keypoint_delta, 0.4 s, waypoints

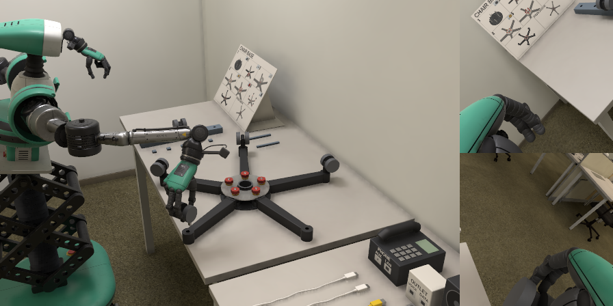R -155 831 1251, -1 100 -3, -57 -3 -82, 41, tips 15 19 124, 23 76 125, 6 75 125, -10 42 56, -22 41 51. L -626 770 2287, 0 100 1, -99 0 -12, 38, tips 15 -20 124, 24 -74 126, 6 -73 126, -10 -40 66, -22 -39 60. Base. Camera 954, -1 46 89, 100 3 0

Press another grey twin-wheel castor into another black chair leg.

R497502500493499489509500514t501520496i499491498m500489497r500500500l500500500 L499500500505500501496500500t501501500i500500500r500500500l500500500 B500500500
